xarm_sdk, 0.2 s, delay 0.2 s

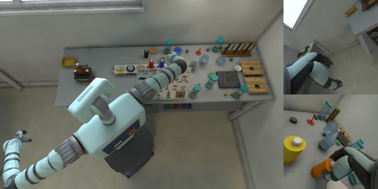R 119 -751 76, 0 0 -100, -69 -73 0, 35, tips 13 15 105, 17 63 106, 3 63 105. L 434 492 141, 0 0 -100, -99 13 0, 51, tips 13 -8 105, 18 -71 106, 4 -71 105. Base. Camera -284 33 1419, 30 -26 -92, -66 -75 -1
right.set_servo_cartesian([118.9, -751.1, 76.3, 179.9, 0.1, -43.3])
right.set_gripper_position(373)
right.move_thumb(12.8, 15.1, 104.9)
right.move_index(17.4, 63.4, 105.8)
right.move_middle(3.4, 62.8, 105.5)
left.set_servo_cartesian([434.2, 491.5, 141.4, 179.9, 0.2, -97.6])
left.set_gripper_position(537)
left.move_thumb(12.9, -7.5, 104.7)
left.move_index(17.8, -71.1, 105.6)
left.move_middle(3.8, -70.9, 105.4)
base.move(0.0, 0.0, 0.0)

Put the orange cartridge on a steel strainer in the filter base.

right.set_servo_cartesian([119.7, -751.2, 80.2, 180.0, 0.1, -43.3])
right.set_gripper_position(183)
right.move_thumb(13.8, 30.5, 101.3)
right.move_index(17.4, 52.4, 103.2)
right.move_middle(3.4, 57.3, 103.9)
left.set_servo_cartesian([434.1, 491.3, 141.5, 179.8, 0.1, -97.6])
left.move_thumb(13.0, -7.6, 104.7)
left.move_index(17.8, -71.6, 105.6)
left.move_middle(3.9, -71.0, 105.4)
